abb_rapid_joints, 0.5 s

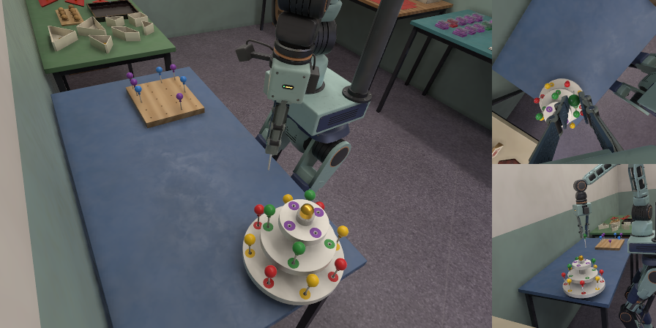R joints -76 10 -36 111 4 61 74, 334 270 306, 2 -3 -100, -60 -80 1, 24. Torso joints 381. Base. Camera 648 637 701, -40 -59 -70, -86 51 7
MoveAbsJ [-75.8,10.0,-36.3,111.1,4.4,61.1,74.4], vmax, fine, tool0;
g_MoveTo 24.2;
Set_torso [381.0];
Set_base [0.0,0.0,0.0];

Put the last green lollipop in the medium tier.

MoveAbsJ [-81.3,17.5,-30.0,96.0,7.3,69.4,86.4], vmax, fine, tool0;
g_MoveTo 20.6;
Set_base [-0.1,0.0,0.0];
